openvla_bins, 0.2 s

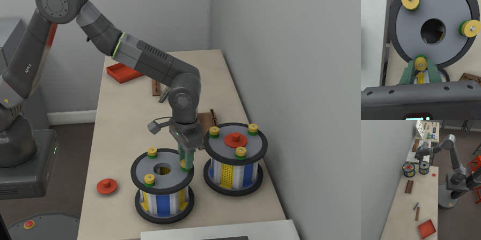R 15 115 1090, 2 81 59, -45 -52 72, 26. Base. Camera 903, -2 -81 -59

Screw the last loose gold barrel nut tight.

128 128 128 129 192 175 0 128 128 128
